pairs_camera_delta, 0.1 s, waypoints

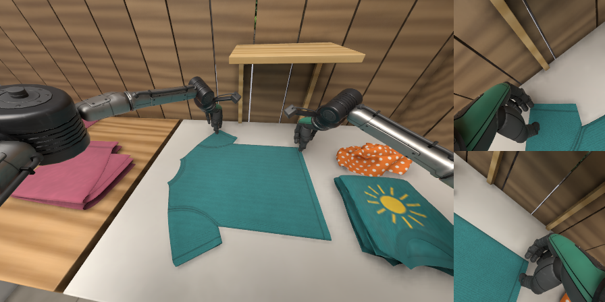R 264 -24 551, 3 75 66, 14 -65 74, 30, tips 15 24 124, 21 69 125, 4 70 125, -12 70 122, -27 72 109. L -39 -98 649, 4 75 66, -14 65 -74, 30, tips 15 -25 124, 21 -69 125, 4 -69 125, -12 -70 122, -27 -72 109. Base. Camera 1193, -4 -75 -66

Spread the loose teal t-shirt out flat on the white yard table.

R: position x=+0 y=+0 z=+7 rotation rx=+0.3 ry=-0.1 rz=-0.3 grip=-1 thumb thumb_x=+0 thumb_y=+0 thumb_z=+1 index index_x=+0 index_y=+0 index_z=+0 middle middle_x=+0 middle_y=-1 middle_z=-1 ring ring_x=+0 ring_y=+0 ring_z=+0 little little_x=+0 little_y=+0 little_z=+0 | L: position x=+4 y=-9 z=+16 rotation rx=+0.4 ry=+0.4 rz=+0.1 grip=+1 thumb thumb_x=+0 thumb_y=+0 thumb_z=+0 index index_x=+0 index_y=+0 index_z=+0 middle middle_x=+0 middle_y=+0 middle_z=+0 ring ring_x=+0 ring_y=+0 ring_z=+0 little little_x=+0 little_y=-1 little_z=+0 | base forward=+1 left=+0 turn_left=+0.1
